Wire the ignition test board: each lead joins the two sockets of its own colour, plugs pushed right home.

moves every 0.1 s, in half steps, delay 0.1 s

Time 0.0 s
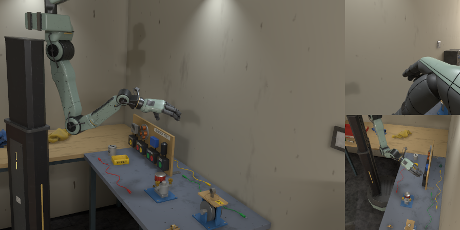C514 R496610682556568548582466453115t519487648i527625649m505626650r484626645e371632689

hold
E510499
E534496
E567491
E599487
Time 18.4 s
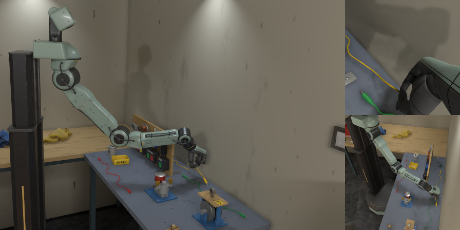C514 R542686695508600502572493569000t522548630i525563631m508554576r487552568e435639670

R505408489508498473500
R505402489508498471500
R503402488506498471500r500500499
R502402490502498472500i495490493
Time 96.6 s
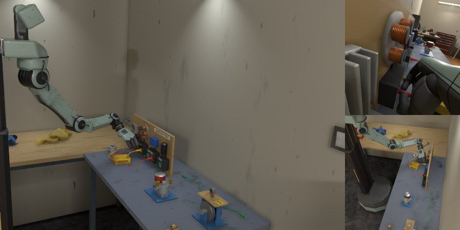C514 R448694777545589508547484413000t519544628i524568632m508554576r487551568e360640724

Rt500499500i500501500
Rt500499500i500501500
Rt500494500i500505500m500500501r500500501
Rt501490501i499510499m500499506r500498505
Rt502492501m500500507r500499506
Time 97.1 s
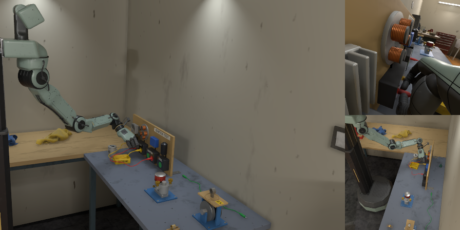C514 R448695777545589508547484413002t519541628i524571632m508554576r487551568e360641724

Rt502498500i499504499m500500507r500499507
R498496499t502501500i500500499m500500507r500499506
R492490497i500499500m500499506r500499505
R487480494i500499500r500499503
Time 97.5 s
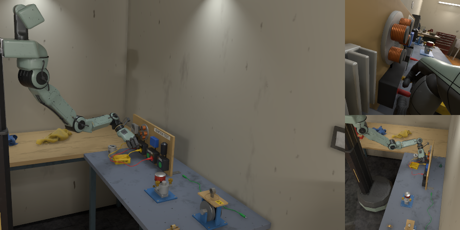C514 R447694777545589508547484413012t522535628i523579631m508553586r487549576e360641723

R482466490501498498500
R486452486499492497500
R496438478500486493500
R509428472499480490500
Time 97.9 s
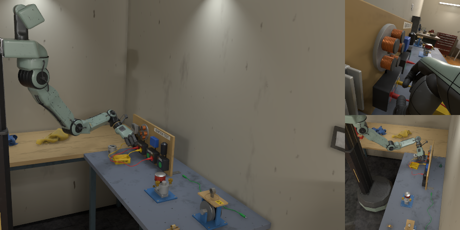C514 R444687775545589510550484415011t522535629i523578631m508552589r487548579e357645719

R520422467501476488500
R525418466502474487500
R527416463501472484500
R530412462501472484500
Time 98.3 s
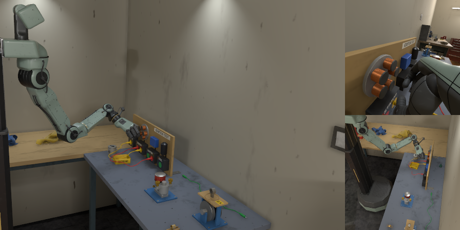C514 R448670769550585519563480425011t522535629i523578631m508552589r487548579e353653708

R530410462500472486500
R530410462499470487500
R531412465497470491500
R531410465493470496500
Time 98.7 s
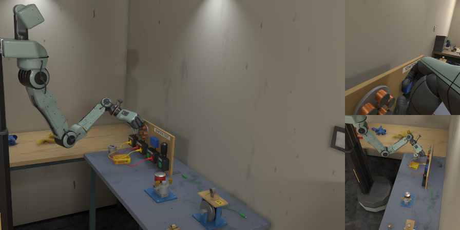C514 R454650761552580531576474440011t522535629i523578631m508552589r487548579e353657700

R532408466492470502500
R532410466491472503500
R533410465489472502500
R531410465489472502500
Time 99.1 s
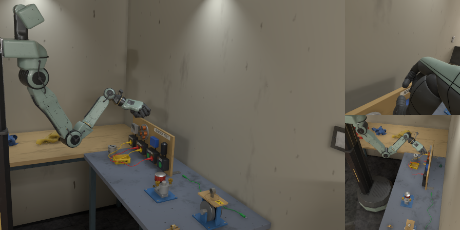C514 R461630754544582537587470461011t522535629i523578631m508552589r487548579e362654699

R528416469489472502500
R525428473491476503500
R517448482493484503500
R509470490497490501500
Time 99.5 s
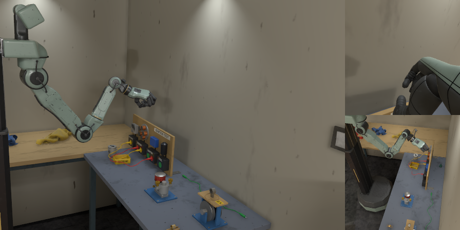C514 R467612747535586538594470482011t522535629i523578631m508552589r487548579e378645700

R503488495
R500496500500500500500
hold
R500502500
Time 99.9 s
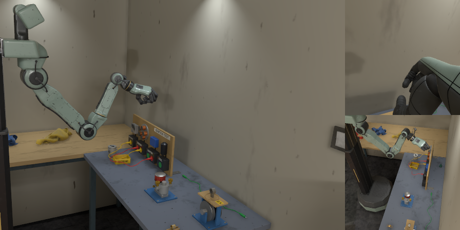C514 R468608746533586539595470487011t522535629i523578631m508552589r487548579e382642700

hold
hold
B506500496
B517500486
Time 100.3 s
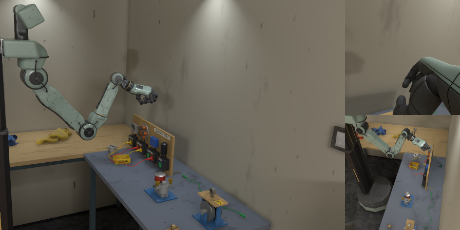C514 R468608746533586538594470487011t522535629i523578631m508552589r487548579e382642700

B531499473
R511506502 B541498462
R512506500 B548498458
B549498459
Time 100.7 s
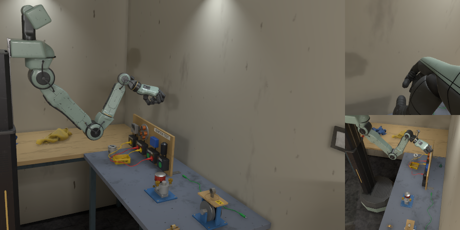C514 R484608741536586536593470480011t522535629i523578631m508552589r487548579e395642701

B546498461
B538498467
B527499477
B513499490
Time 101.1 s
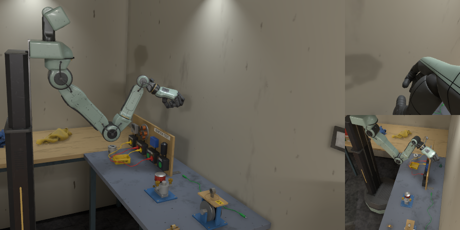C514 R511608730539586532591470470011t522535629i523578631m508552589r487548579e418642700

R493496501
hold
R494496500
hold
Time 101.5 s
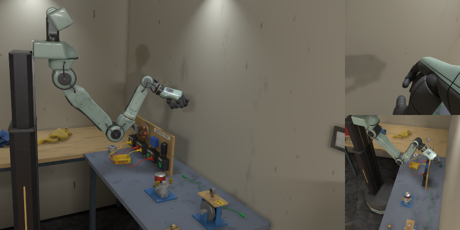C514 R515608727540586531590470468011t522535629i523578631m508552589r487548579e422642699

hold
hold
hold
hold
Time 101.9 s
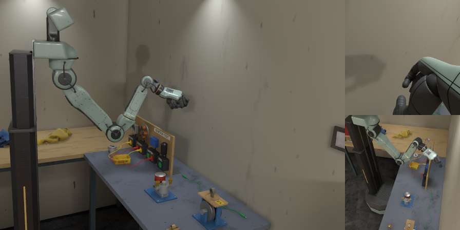C514 R515608728540586531590470468011t522535629i523578631m508552589r487548579e421642699

hold
B500500500
R500506500e500506500
R498520499e500520500
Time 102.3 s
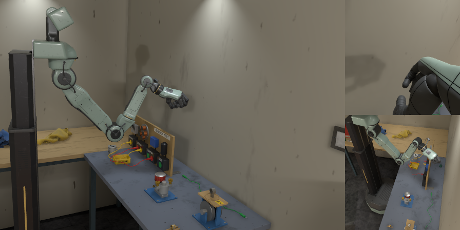C514 R515608728540586531590470468011t522535629i523578631m508552589r487548579e421642699

R500536500e498536499
R502548501e496544498
R502550501e494546498
R500542500e498542499
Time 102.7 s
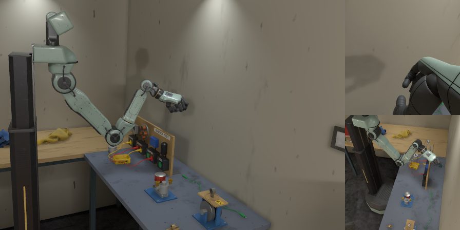C514 R515616728540586531590470468011t522535629i523578631m508552589r487548579e421649699

R498538499e500540500
R498534499e504538502
R500522500e509526504
hold
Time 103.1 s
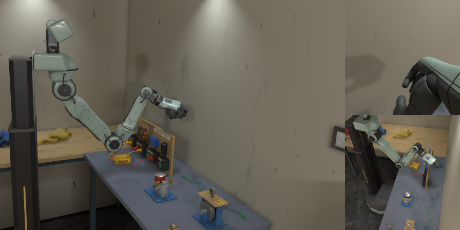C514 R514625728540586531590470468011t522535629i523578631m508552589r487548579e420659699

R500498500
hold
hold
hold
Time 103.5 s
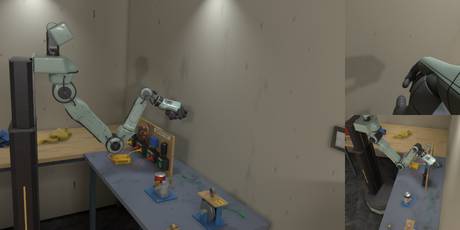C514 R515625728540586531590470468011t522535629i523578631m508552589r487548579e421660699

R512512492500494500500
R525522482498488499500
R542536468497480497500
R555550456497472497500
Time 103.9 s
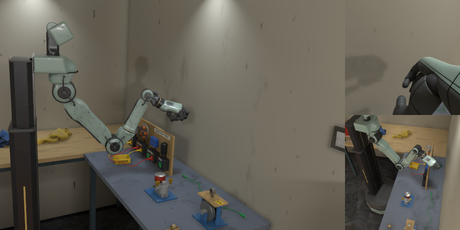C514 R517628726538587532591470473011t522535629i523578631m508552589r487548579e422661697

R565560449497468497500
R568564446498466495500
R561570447498464495500
R547576450498466495500
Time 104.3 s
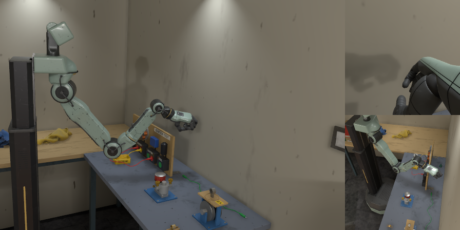C514 R530640716532587538594467496011t522535629i523578631m508552589r487548579e423662684

R526584454498468495500
R507594457498470495500
R498598458497472497500
R495598461495472496500
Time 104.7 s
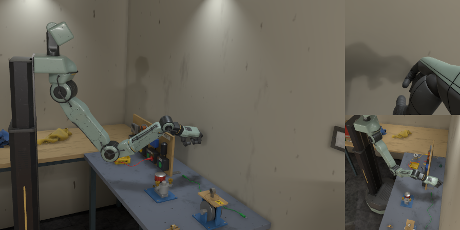C514 R537659706524587543591465520011t522535629i523578631m508552589r487548579e422663674

R492600462495472496500
R495600461497472497500
R494594463497472497500
R494586467497476497500
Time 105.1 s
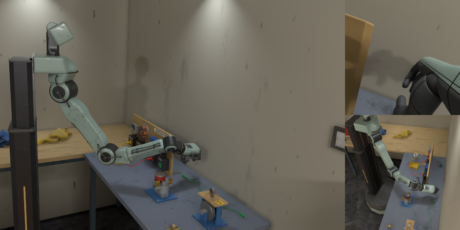C514 R535681697517588545584463541011t522535629i523578631m508552589r487548579e420664667

R495564476498482499500
R496540483498488499500
R499518493
R499506497
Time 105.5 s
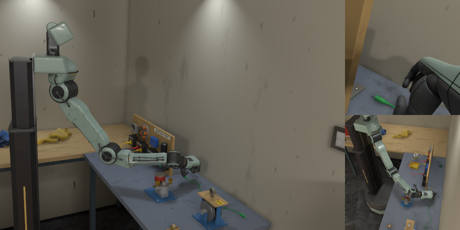C514 R534695692511588546576462553011t522535629i523578631m508552589r487548579e423661663

hold
hold
R500504506497500507500
R496508514496500516500
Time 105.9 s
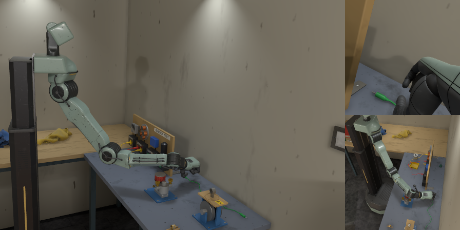C514 R533697692510588546576463553011t522535629i523578631m508552589r487548579e423661663

R493512521496500524500
R491518527496500531500
R492520529492502534500
R492522529492502534500
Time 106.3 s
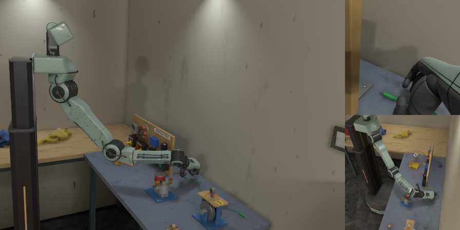C514 R531700696493590543582481554011t522535629i523578631m508552589r487548579e428657664

R492522525495500528500
R491522522495500522500
R494522515497500512500
R497522507
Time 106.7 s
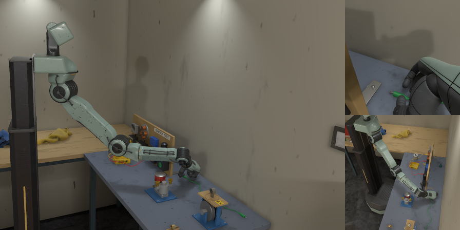C514 R529705702475588539584500554011t522535629i523578631m508552589r487548579e434651668

R498518504
R499512502
hold
hold
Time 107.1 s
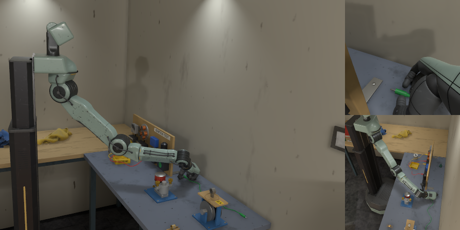C514 R528708702474588539584500554011t522535628i523578631m508552589r487548579e435650668

Rt500501500i500498500
Rt500504500i501495500
Ri501495500
Rt500503500i501495500
Rt500502500i501495500
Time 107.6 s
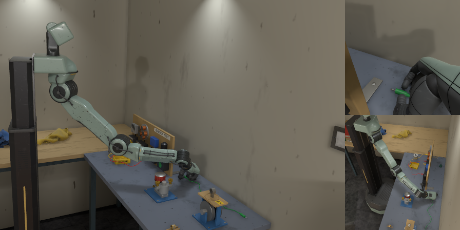C514 R528708702475588539584500554005t523538629i524573631m508552589r487548579e435650668

Ri500495500
Rt500502500i500495500
Rt499503500i500495500
Rt500500499i500499499
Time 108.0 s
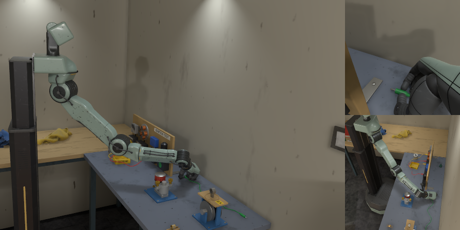C514 R528708702475588539584500554001t523540629i524567631m508552589r487548579e435650668

Rt500502499i500498498m500500498r500500498
Rt501505498i501496497m500500496r500500496
R500496500
R500490500t501506498i501495498m500500496r500500497
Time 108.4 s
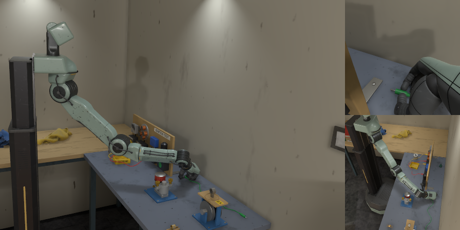C514 R528708702475588539584500554000t523541628i525567630m508552586r487548576e435650668

R500478500m500500496r500500497
R498468499i501494498m500500496r500500497
R500468500t500506498m500500496r500501497
R499474502m500500496r500501497
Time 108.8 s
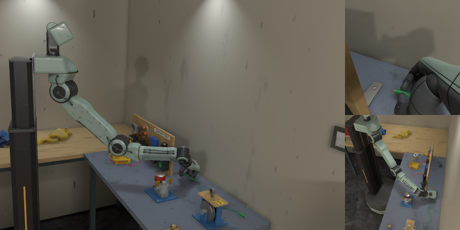C514 R528703702475588539584500554000t523541629i525566631m508552581r487549572e434651668

R499486502i501494497m500500496r500501497
R500496500m500501497r500501497
hold
Rt501507497m500501499r500502498
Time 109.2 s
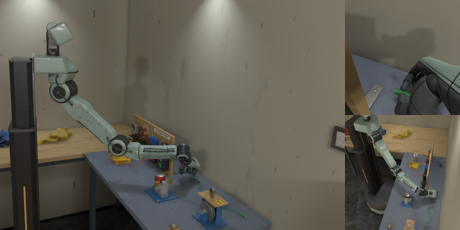C514 R528701702475588539584500554000t522541629i525566631m508553576r487550569e434651668

R500498500t501508496i501493496
R503488499499502497500t502511495i502490495r500501500
R503476497498506495500
R504456495496510490500t502511495i502489494
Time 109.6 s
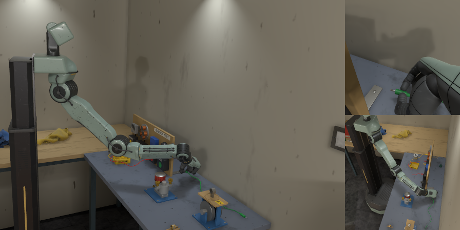C514 R529699702476589539585499553000t522542629i525566631m508554576r487552567e434651668

R509436493495514485500
R512420492495518481500
R513410490493520480500
R515406489491522479500
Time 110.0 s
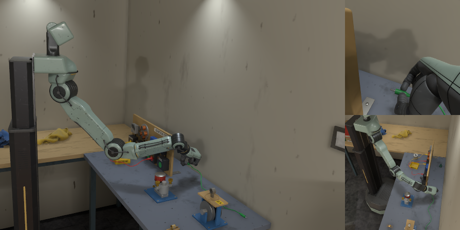C514 R532684700493592537590490543000t522542629i525566631m508554576r487552568e429657669

R515406489492520477500
R515404489491518479500
R516404487491520479500
R516406487491520479500
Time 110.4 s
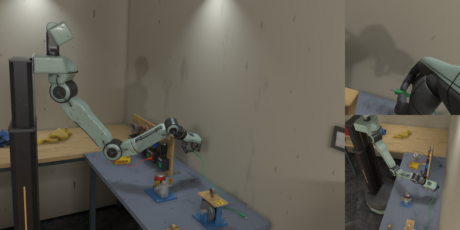C514 R536662697514594531593477529000t522542629i525566631m508554576r487552568e427659671

R515406489492522482500
R518406488496524483500
R518408488498524484500
R518408488498526484500
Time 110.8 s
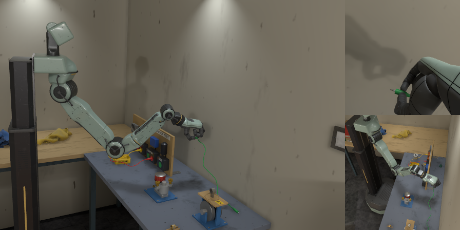C514 R540641694532592523593465514000t522542629i525566631m508554576r487552568e429656674

R518406488501526483500
R518406488501524483500
R516406487500520485500
R514406486498518484500
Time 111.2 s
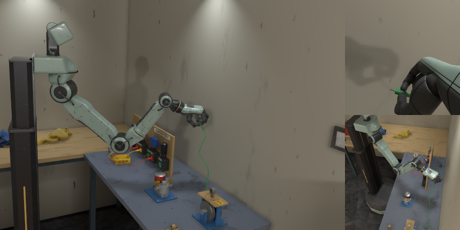C514 R545620691546587516588454497000t522542629i525566631m508554576r487552568e435651677

R512408486498516484500
R502412490499516487500
R488414493503516488500
R470420498505518489500
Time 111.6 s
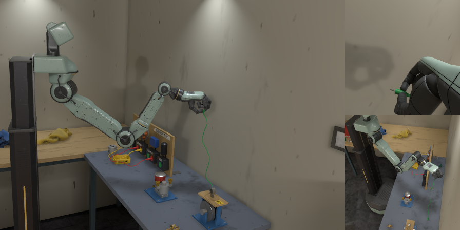C514 R547600688557582509582444486000t522542629i525566631m508554576r487552568e441643680

R455426505508520490500
R440430510512522492500
R430434512513524495500
R426436512513524495500
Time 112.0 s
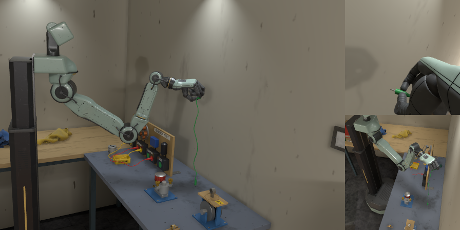C514 R536583689564577506574440469000t523542629i525566631m508554576r487552568e444638685

R424438512513522495500
R422442511511522494500
R422450511512524492500
R417460513513524490500
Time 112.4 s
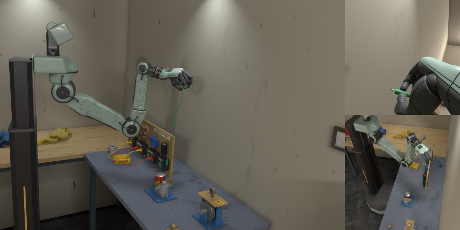C514 R519569691569572502563440451000t523542629i525566631m508554576r487552568e445633696

R414474514511524489500
R418486514510522491500
R430496512508520492500
R451502508505514493500
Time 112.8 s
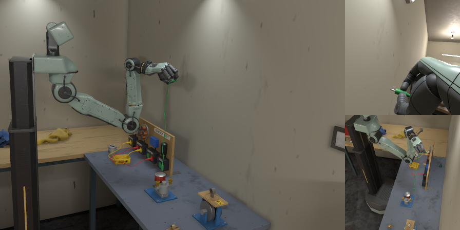C514 R501564693575566496548441435000t523542629i525566631m508554576r487552568e442632710

R470502505503508497500
R487502501
R496500500500502500500
hold
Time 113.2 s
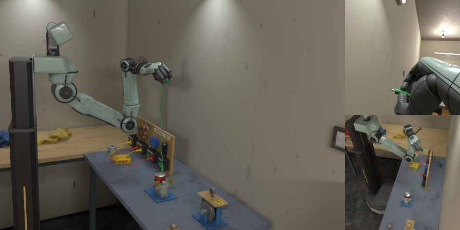C514 R496564694577564494543441431000t523542629i525566631m508554576r487552568e438633716

R500500500499500502500
hold
R500500500
hold
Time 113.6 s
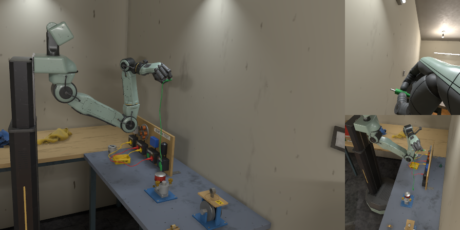C514 R495564694577564493543441431000t523542629i525566631m508554576r487552568e438633716

hold
hold
hold
hold
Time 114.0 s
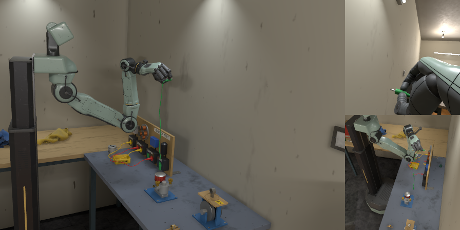C514 R495564694576564493543441431000t523542629i525566631m508554576r487552568e438633716

hold
R500500500
hold
hold
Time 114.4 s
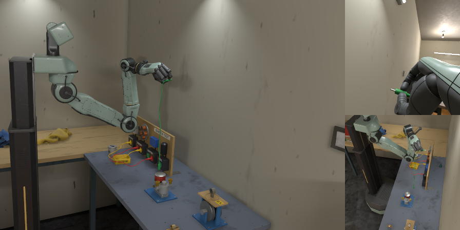C514 R495564694576564493543441431000t523542629i525566631m508554576r487552568e438633716

hold
hold
hold
hold
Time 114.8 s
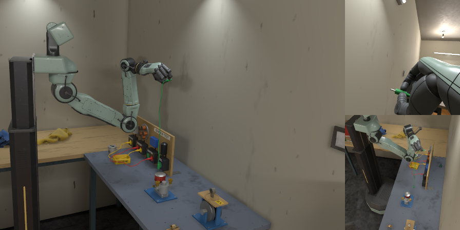C514 R496564694576564493543441431000t523542629i525566631m508554576r487552568e438633716

hold
hold
hold
hold
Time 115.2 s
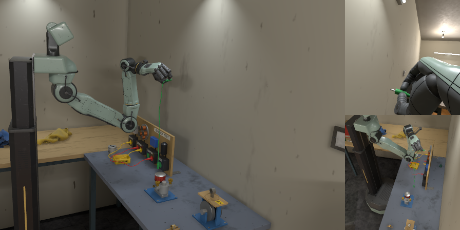C514 R496564694576564493543441431000t523542629i525566631m508554576r487552568e438633716

hold
hold
hold
hold
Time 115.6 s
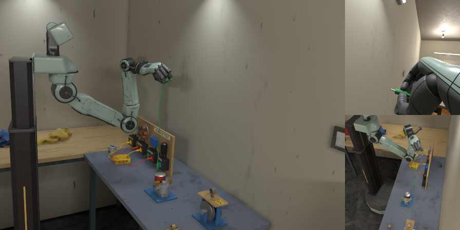C514 R496564694576564493543441431000t523542629i525566631m508554576r487552568e438633716

hold
hold
hold
hold
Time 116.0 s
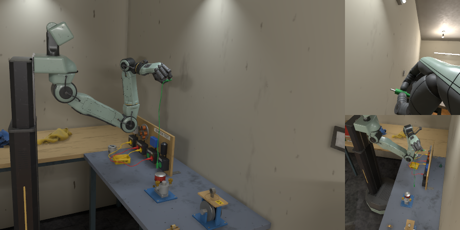C514 R496564694576564493543441431000t523542629i525566631m508554576r487552568e438633716

hold
hold
hold
hold
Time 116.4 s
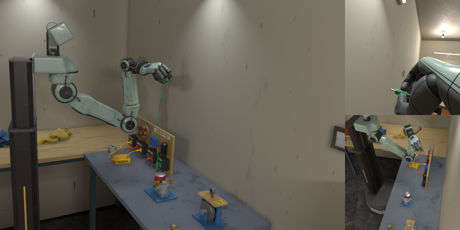C514 R496564694576564493543441431000t523542629i525566631m508554576r487552568e438633716

hold
hold
hold
hold
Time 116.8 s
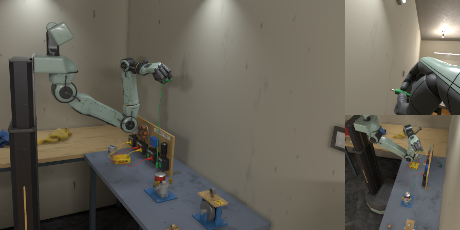C514 R496564694576564493543441431000t523542629i525566631m508554576r487552568e438633716

hold
hold
hold
hold
